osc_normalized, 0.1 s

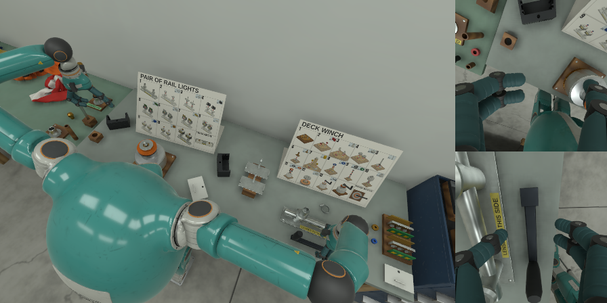R 224 -663 57, 0 -1 -100, -100 -3 0, 62, tips 0 -40 146, 12 39 147, -12 38 147. L 312 377 263, 1 0 -100, 42 -91 1, 77, tips 0 79 144, 12 -15 131, -12 -15 130. Base. Camera -119 -320 954, 54 14 -83, 37 -93 9

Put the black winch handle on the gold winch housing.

[0.003, 0.005, -0.010, 0.000, 0.000, 0.000, 0.38, 0.000, 0.027, 0.000, 0.000, -0.026, 0.000, 0.000, -0.026, 0.000, 0.000, 0.000, 0.000, 0.000, 0.000, 0.000, -0.22, 0.000, 0.000, 0.000, 0.000, 0.000, 0.000, 0.000, 0.000, 0.000, 0.000, 0.000, 0.000]
